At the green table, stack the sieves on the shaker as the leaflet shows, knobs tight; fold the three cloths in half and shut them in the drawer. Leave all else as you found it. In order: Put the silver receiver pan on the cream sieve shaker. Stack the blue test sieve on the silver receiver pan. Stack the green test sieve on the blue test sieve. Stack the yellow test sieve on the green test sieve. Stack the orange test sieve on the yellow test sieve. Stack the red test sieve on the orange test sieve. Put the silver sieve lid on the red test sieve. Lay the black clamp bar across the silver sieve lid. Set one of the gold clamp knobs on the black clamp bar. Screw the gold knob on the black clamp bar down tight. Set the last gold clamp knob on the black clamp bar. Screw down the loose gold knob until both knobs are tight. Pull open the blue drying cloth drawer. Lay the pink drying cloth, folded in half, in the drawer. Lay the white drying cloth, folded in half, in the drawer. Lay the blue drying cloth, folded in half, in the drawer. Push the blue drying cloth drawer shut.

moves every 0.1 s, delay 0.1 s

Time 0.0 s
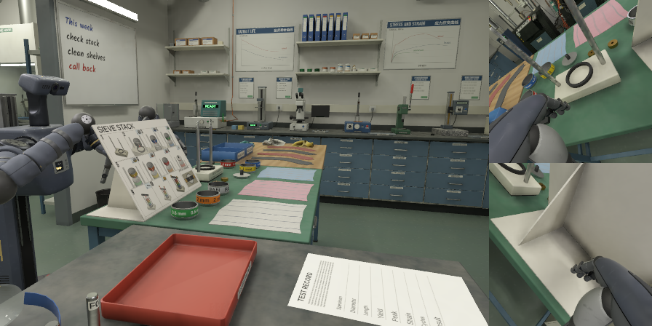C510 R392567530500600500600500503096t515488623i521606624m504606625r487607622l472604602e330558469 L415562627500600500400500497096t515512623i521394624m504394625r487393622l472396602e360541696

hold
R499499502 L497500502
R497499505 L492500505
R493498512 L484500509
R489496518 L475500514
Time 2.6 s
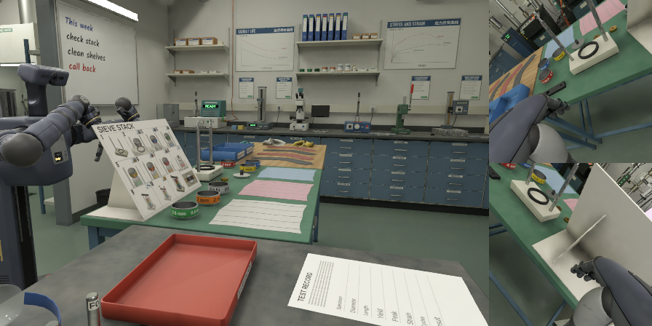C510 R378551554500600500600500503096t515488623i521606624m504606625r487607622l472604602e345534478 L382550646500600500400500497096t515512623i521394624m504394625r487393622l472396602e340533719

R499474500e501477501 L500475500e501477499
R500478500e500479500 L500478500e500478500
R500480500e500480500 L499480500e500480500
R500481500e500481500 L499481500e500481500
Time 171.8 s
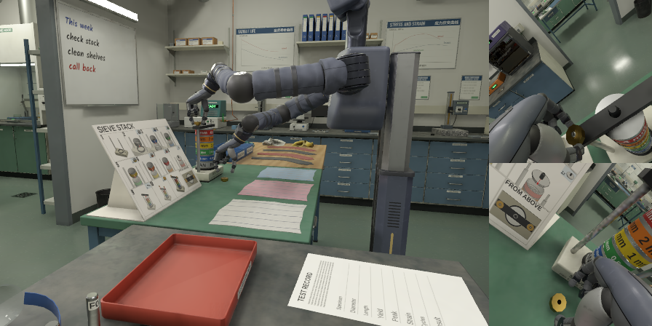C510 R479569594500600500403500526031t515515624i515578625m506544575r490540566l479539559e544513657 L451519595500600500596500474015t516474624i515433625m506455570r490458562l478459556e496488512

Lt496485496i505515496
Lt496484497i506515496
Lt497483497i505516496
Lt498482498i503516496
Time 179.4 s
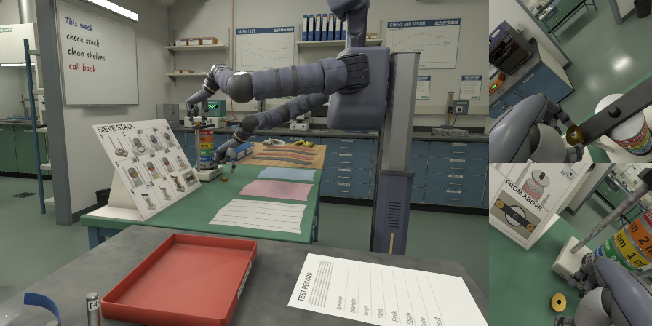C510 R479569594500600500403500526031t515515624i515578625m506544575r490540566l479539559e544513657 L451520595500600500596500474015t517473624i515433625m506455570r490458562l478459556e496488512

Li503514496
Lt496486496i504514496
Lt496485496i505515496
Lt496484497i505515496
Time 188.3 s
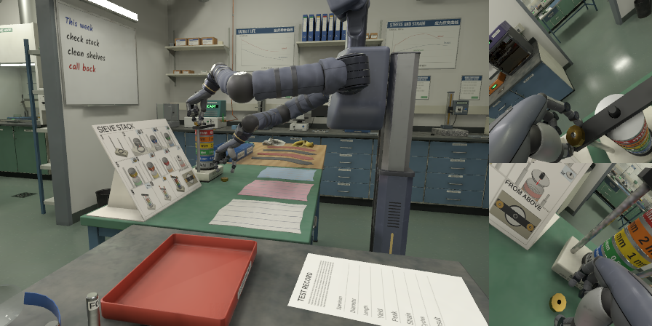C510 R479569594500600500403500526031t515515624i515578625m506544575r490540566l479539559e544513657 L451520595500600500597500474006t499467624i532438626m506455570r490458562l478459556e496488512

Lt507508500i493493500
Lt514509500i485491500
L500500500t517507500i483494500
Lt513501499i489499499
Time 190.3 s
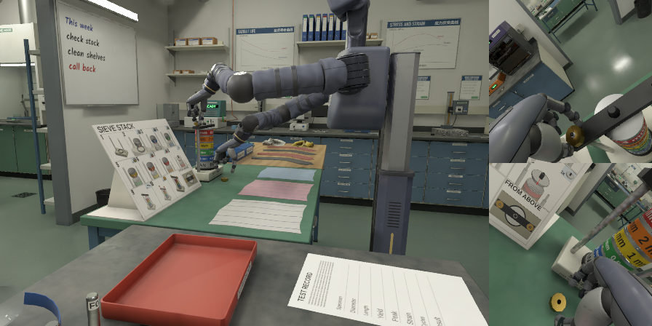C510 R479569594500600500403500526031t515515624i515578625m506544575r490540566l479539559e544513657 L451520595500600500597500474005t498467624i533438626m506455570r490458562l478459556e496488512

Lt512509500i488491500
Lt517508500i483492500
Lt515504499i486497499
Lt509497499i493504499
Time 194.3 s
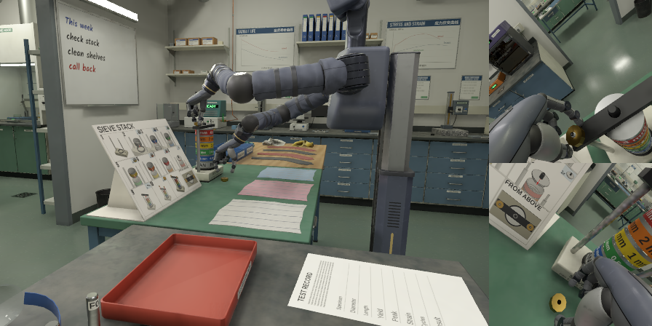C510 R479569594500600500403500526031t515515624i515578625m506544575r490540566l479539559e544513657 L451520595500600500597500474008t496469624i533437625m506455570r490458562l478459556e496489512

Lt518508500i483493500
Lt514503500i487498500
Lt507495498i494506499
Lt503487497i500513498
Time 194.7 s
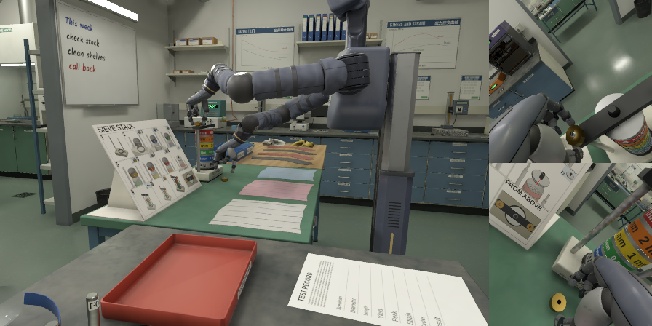C510 R479569594500600500403500526031t515515624i515578625m506544575r490540566l479539559e544513657 L451520595500600500596500474021t514477625i516428625m506455570r490458562l478459556e496489512

Lt501484497i502516497
Lt497486497
hold
Lt496486497i504514496
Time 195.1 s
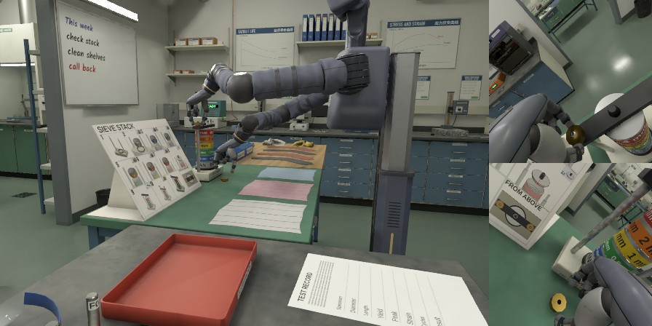C510 R479569594500600500403500526031t515515624i515578625m506544575r490540566l479539559e544513657 L451520595500600500597500474015t516474624i515433625m506455570r490458562l478459556e496489512

Lt496485497i505515496
Lt496484497i506515496
Lt497483497i505516496
Lt498482498i503517496
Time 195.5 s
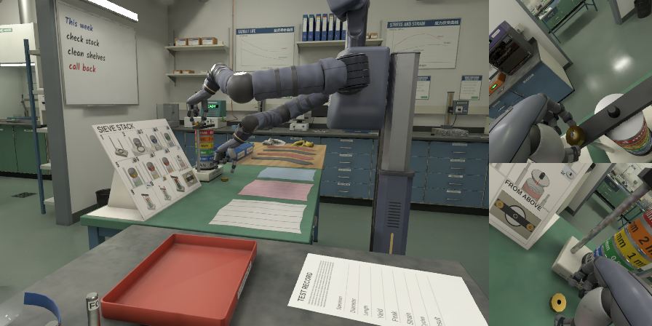C510 R479569594500600500403500526031t515515624i515578625m506544575r490540566l479539559e544513657 L451520595500600500596500474013t509472624i521433626m506455570r490458562l478459556e496489512

Lt500483498i501517496
Lt502483498i498516496
Lt496499500i503503500
Lt495502500i504499499
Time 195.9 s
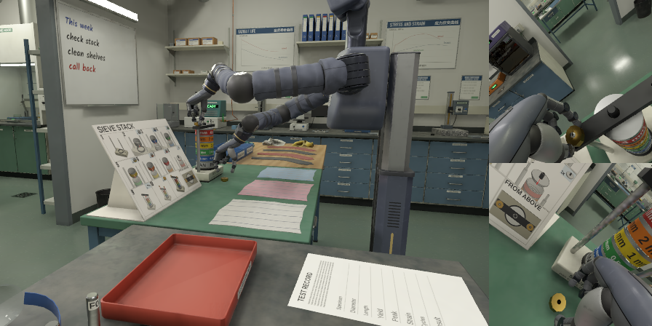C510 R479569594500600500403500526031t515515624i515578625m506544575r490540566l479539559e544513657 L451520595500600500596500474005t501466624i530438626m506455570r490458562l478459556e496489512

Lt497504500
Lt502506500i498495500
Lt510509500i490492500
Lt517509500i484492500
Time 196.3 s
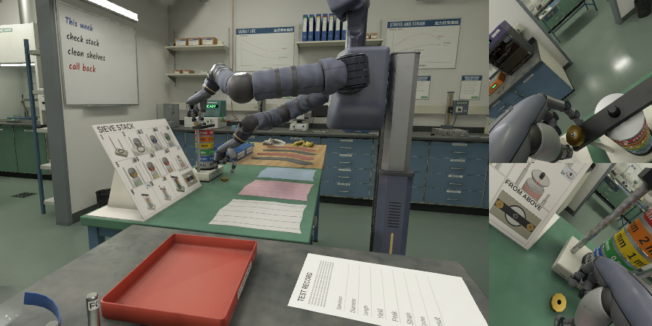C510 R479569594500600500403500526031t515515624i515578625m506544575r490540566l479539559e544513657 L451520595500600500597500474009t497470624i533436625m506455570r490458562l478459556e496489512

Lt517506500i485495500
Lt510499499i491502500
Lt504490498i498510499
Lt501485497i501516497
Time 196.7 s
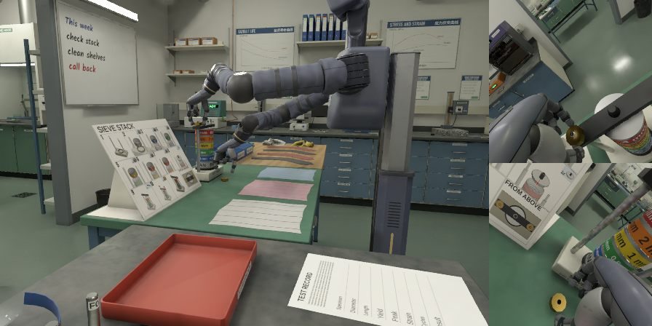C510 R479569594500600500403500526031t515515624i515578625m506544575r490540566l479539559e544513657 L451520595500600500596500474020t516477624i515429626m506455570r490458562l478459556e496489512

Lt497486497i502515496
hold
Lt497487497i504514496
Lt496486497i505515496
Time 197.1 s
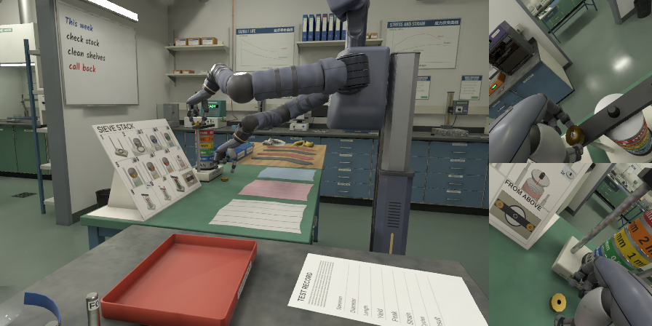C510 R479569594500600500403500526031t515515624i515578625m506544575r490540566l479539559e544513657 L451520595500600500596500474014t515473624i515433625m506455570r490458562l478459556e496489512

Lt496485497i506515496
Lt496483497i505516496
Lt497483498i504517496
Lt498482498i501517496
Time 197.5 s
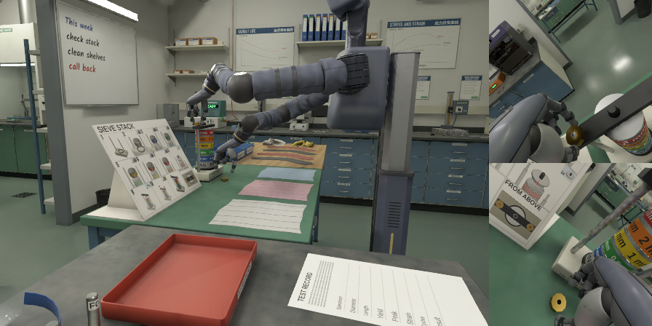C510 R479569594500600500403500526031t515515624i515578625m506544575r490540566l479539559e544513657 L451520595500600500597500474012t507471624i524434626m506455570r490458562l478459556e496489512

Li499517496
Lt496497499i503504499
Lt495501499i503502499
Lt495502500i503500499
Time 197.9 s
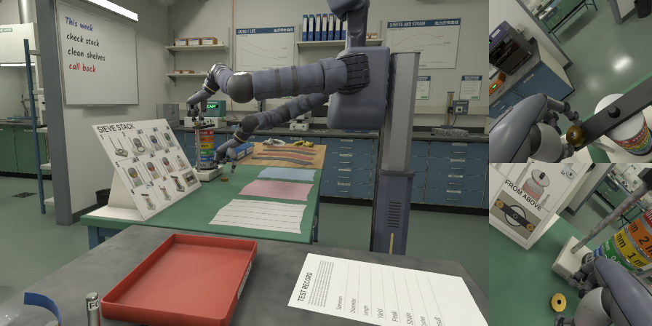C510 R479569594500600500403500526031t515515624i515578625m506544575r490540566l479539559e544513657 L451520595500600500597500474006t500467624i532437626m506455570r490458562l478459556e496489512

Lt499505500i500497499
Lt507508500i493493500
Lt515509500i486491500
Lt518507500i483494500
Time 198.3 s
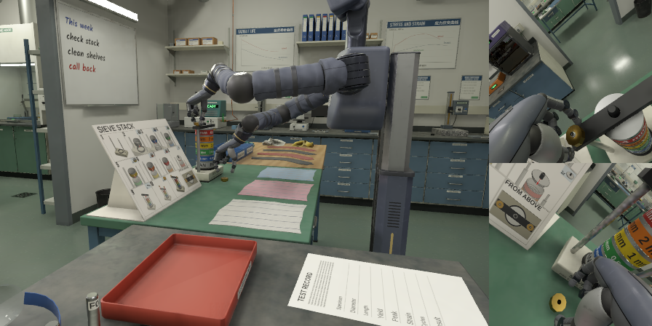C510 R479569594500600500403500526031t515515624i515578625m506544575r490540566l479539559e544513657 L451520595500600500596500474014t501473624i529433625m506455570r490458562l478459556e496489512

Lt513502500i489499500
L500500500t506493499i495507499
Lt502486498i500514498
Lt501485497i502516497
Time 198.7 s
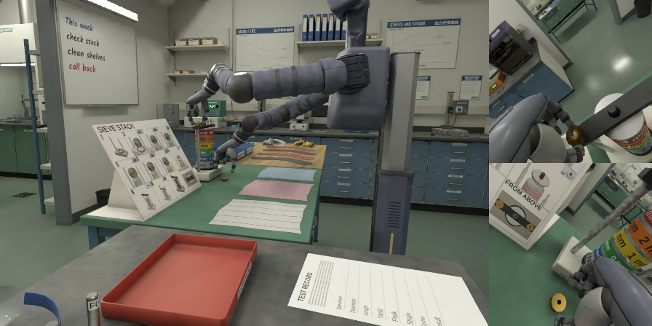C510 R479569594500600500403500526031t515515624i515578625m506544575r490540566l479539559e544513657 L451520595500600500596500474016t516475624i515431625m506455570r490458562l478459556e496489512

Lt497486497
Li503514497
Lt496486496i504514496
Lt495485497i505515496
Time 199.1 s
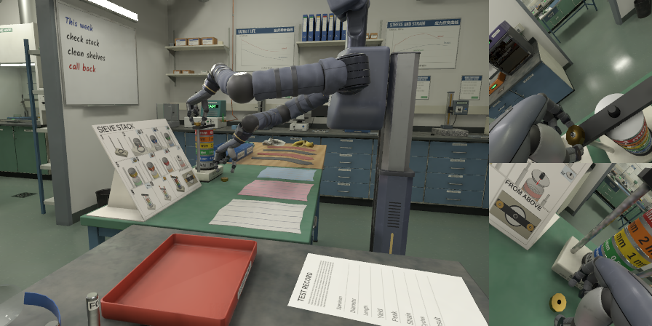C510 R479569594500600500403500526031t515515624i515578625m506544575r490540566l479539559e544513657 L451520595500600500597500474015t514474624i516433626m506455570r490458562l478459556e496489512

Lt495483497i505515496
Lt496482497i504516496
Lt498482497i503517496
Lt499482497i501517496
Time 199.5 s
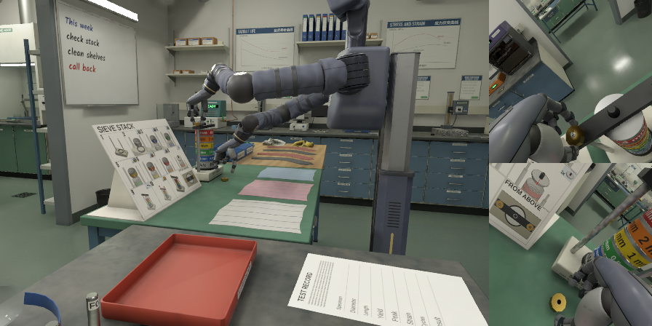C510 R479569594500600500403500526031t515515624i515578625m506544575r490540566l479539559e544513657 L451520595500600500597500474011t506471625i524434626m506455570r490458562l478459556e496489512

Li499517495
Lt494498499i504503499
Lt492500499i505500499
Lt494502499i503499499
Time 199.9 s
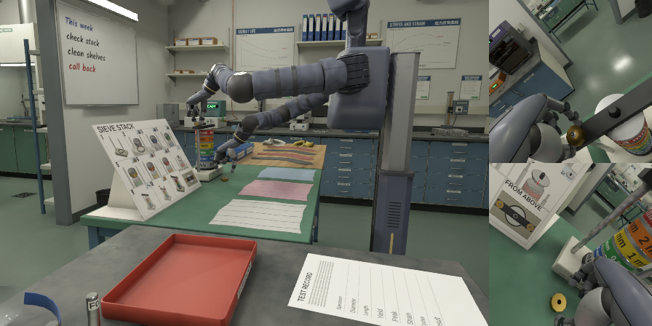C510 R479569594500600500403500526031t515515624i515578625m506544575r490540566l479539559e544513657 L451520595500600500597500474007t501468624i532437626m506455570r490458562l478459556e496489512

Lt502506500i496495500
Lt512509500i488492500
Lt517508500i483492500
Lt515504500i486497500
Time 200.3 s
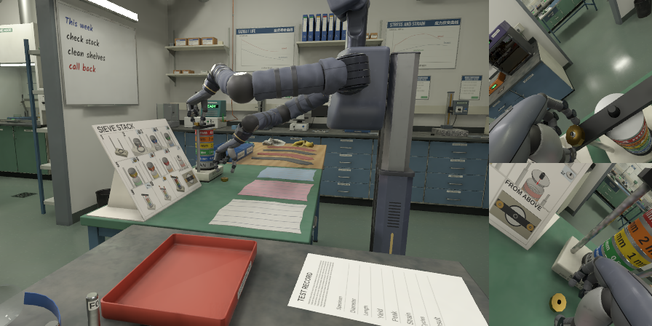C510 R479569594500600500403500526031t515515624i515578625m506544575r490540566l479539559e544513657 L451520595500600500596500474017t505475624i525431625m506455570r490458562l478459556e496489512

Lt509497499i493504499
Lt504489498i499512498
Lt501484497i501515497
Lt497486497i502514497
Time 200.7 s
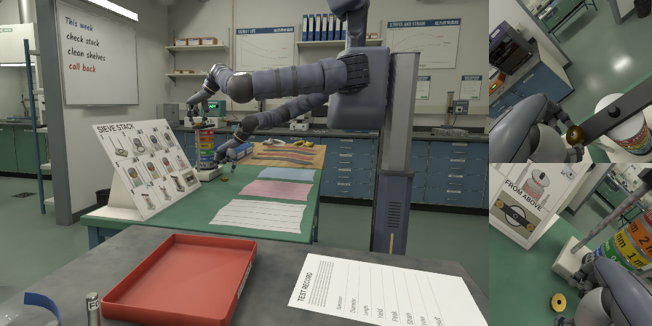C510 R479569594500600500403500526031t515515624i515578625m506544575r490540566l479539559e544513657 L451520595500600500596500474015t517474624i515433625m506455570r490458562l478459556e496489512

hold
Lt496487497i504514497
Lt496486497i505514497
Lt495484497i506515496
Lt493483497i505516496
Lt493482497i504517496
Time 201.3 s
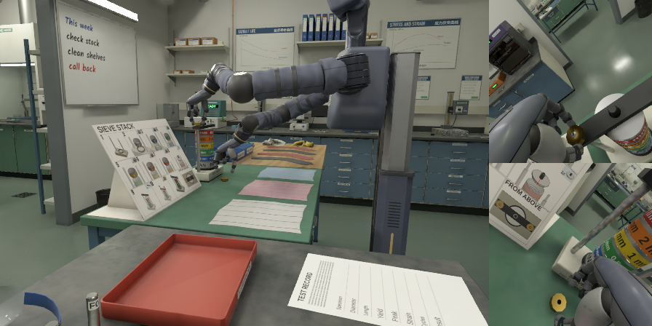C510 R479569594500600500403500526031t515515624i515578625m506544575r490540566l479539559e544513657 L451520595500600500597500474014t515473625i520433626m506455570r490458562l478459556e496489512

Lt493481497i502518496
hold
Lt489495498i504504499
Lt488497498i505500499
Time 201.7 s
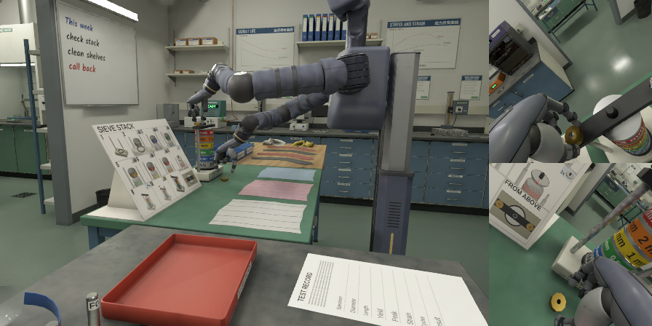C510 R479569594500600500403500526031t515515624i515578625m506544575r490540566l479539559e545513657 L451520596500600500597500474009t508471626i528438626m506455570r490458562l478459556e496488512

Lt489498498i505499499
Lt498503499i499496500
Lt508508500i491492500
Lt516509500i484491500
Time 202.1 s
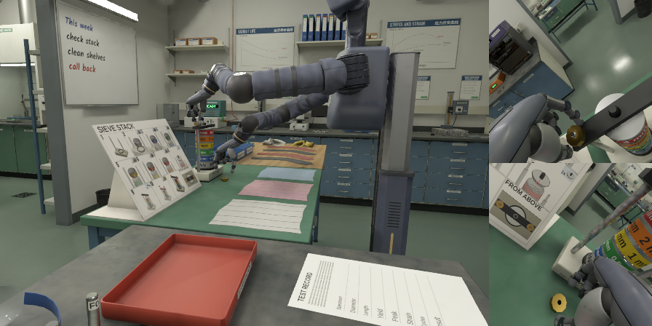C510 R478569594500600500403500526031t515515624i515578625m506544575r490540566l479539559e544513657 L450520595500600500597500474008t497469624i533437625m506455570r490458562l478459556e496489512

Lt517507500i484494500
Lt512500500i491501500
Lt505492499i497509499
L500499500t502485497i501515497
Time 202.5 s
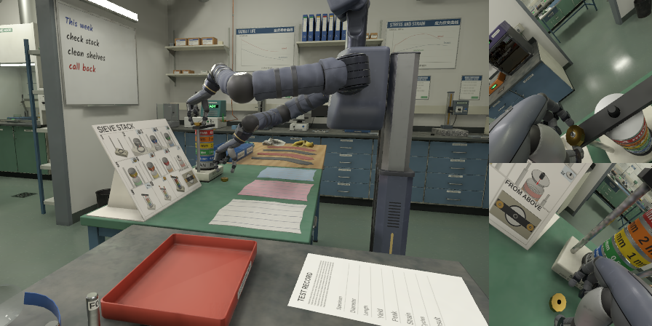C510 R479569594500600500403500526031t515515624i515578625m506544575r490540566l479539559e544513657 L451520595500600500596500474021t515477624i515428625m506455570r490458562l478459556e496489512

Lt498486497i502515497
Lt497487497
Lt497487497i503514497
Lt496486497i504514496
Lt495485497i505515496
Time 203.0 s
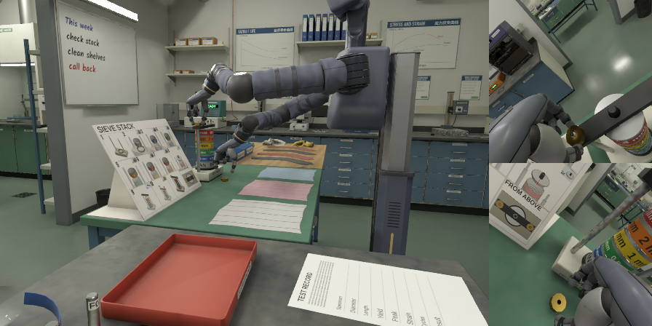C510 R479569594500600500403500526031t515515624i515578625m506544575r490540566l479539559e544513657 L451520595500600500597500474014t515473624i516433626m506455570r490458562l478459556e496489512

Lt494484497i505515496
Lt494482497i505516496
L500500500500501500500t494481497i504517496
Lt494481497i502518496
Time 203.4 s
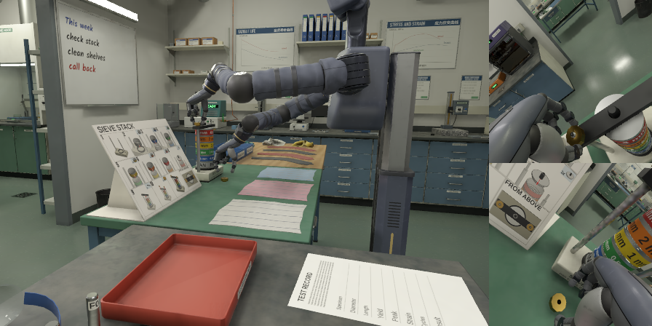C510 R479569594500600500403500526031t515515624i515578625m506544575r490540566l479539559e544513657 L451520595500600500597500474013t512473626i525434626m506455570r490458562l478459556e496488512

Lt488494498i504504499
Lt488496498i504500500
Lt487498498i504498500
Lt495501499i501496500
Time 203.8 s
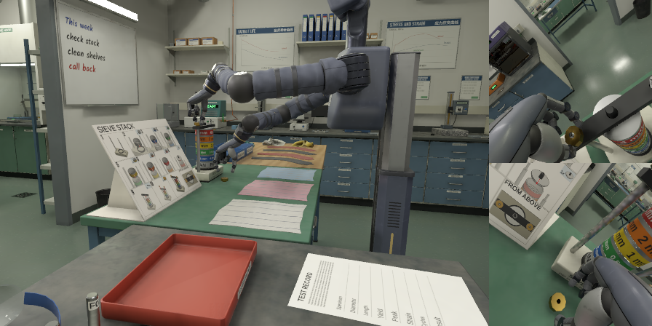C510 R479569594500600500403500526031t515515624i515578625m506544575r490540566l479539559e545513657 L451520595500600500596500473007t500469625i532438626m506455570r490458562l478459556e496488512

Lt505506500i495493500
Lt514508500i487491500
Lt518508500i483493500
Lt514503499i487498499
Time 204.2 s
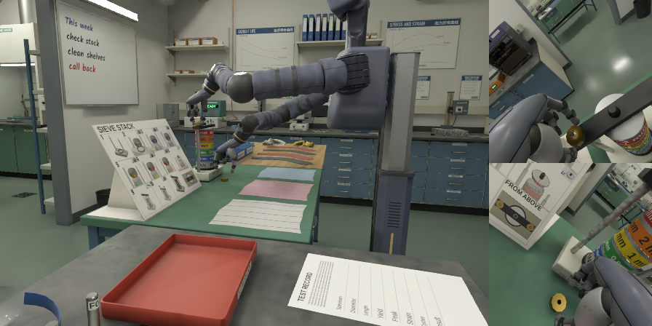C510 R479569594500600500403500526031t515515624i515578625m506544575r490540566l479539559e544513657 L451520595500600500596500473017t506475625i524430626m506455570r490458562l478459556e496489512

Lt507495499i494506499
Lt503488497i500513498
Lt501485497i502515497
Lt497486497i502514497
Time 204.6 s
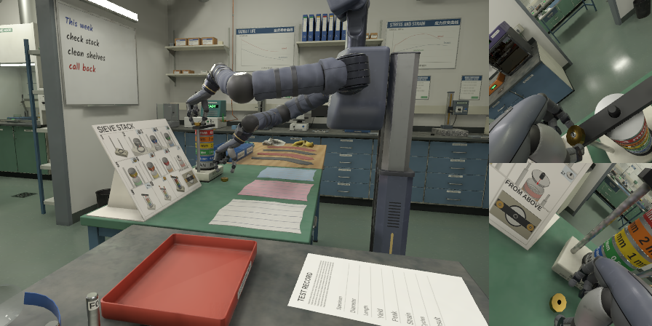C510 R479569594500600500403500526031t515515624i515578625m506544575r490540566l479539559e544513657 L451520595500600500596500473015t516474624i515433625m506455570r490458562l478459556e496489512

Li503514497
Lt496486497i504514497
Lt496485497i505514496
Lt494484497i505515496
Lt494483497i505516496
Lt493482497i504517496
